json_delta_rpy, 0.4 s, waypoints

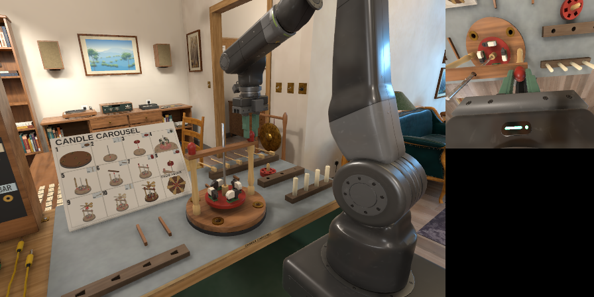R 473 -28 1124, -1 1 -100, 1 -100 -1, 24. Base. Camera -129 443 1319, 82 -49 -31, -53 -85 -4

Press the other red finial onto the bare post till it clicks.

{"arm": {"position": {"x": 0.0, "y": 0.2, "z": 5.2}, "rotation": {"roll": 0.2, "pitch": -0.1, "yaw": -0.2}, "grip": 0.00}, "base": {"forward": 0.1, "left": 0.0, "turn_left": 0.0}}
